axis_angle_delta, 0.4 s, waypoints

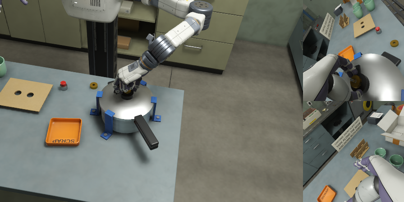R 483 -176 1155, 57 59 -58, 50 -80 -33, 96, tips 15 -12 123, 21 106 124, 4 106 125, -13 107 122, -28 104 102. L 578 280 955, 0 0 -100, -31 95 0, 37, tips 15 -21 124, 23 -72 126, 6 -73 126, -10 -40 66, -21 -39 60. Camera 1412 413 1777, -69 -3 -72, -14 99 9

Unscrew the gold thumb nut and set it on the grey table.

right position: 0.0 -0.1 0.0
left position: 0.0 -0.2 0.1; rotation: -0.01 -0.01 -1.00 46.3; gripper: 2.7; thumb: 0.0 -0.4 0.0; index: 0.0 0.6 0.0; middle: 0.0 0.6 0.0; ring: 0.0 0.0 -0.1; little: 0.0 0.0 0.0
